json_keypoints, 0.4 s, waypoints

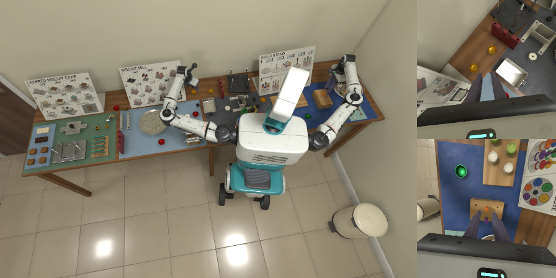R 585 -466 950, 0 1 -100, 98 21 0, 32. L 505 456 964, 33 -18 -93, -47 -88 0, 26. Base. Camera -494 247 2175, 45 6 -89, 10 -100 -2
{"right": {"points": [585.2, -466.6, 1070.4, 559.3, -471.4, 950.5, 610.5, -460.4, 950.4]}, "left": {"points": [465.9, 478.0, 1075.4, 494.5, 436.4, 964.2, 516.1, 476.5, 964.1]}, "base": [0.0, 0.0, 0.000]}

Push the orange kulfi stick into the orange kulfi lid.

{"right": {"points": [581.6, -458.9, 1019.5, 556.1, -464.1, 899.5, 607.4, -453.1, 899.6]}, "left": {"points": [466.0, 478.2, 1075.5, 494.5, 436.6, 964.3, 516.1, 476.7, 964.2]}}
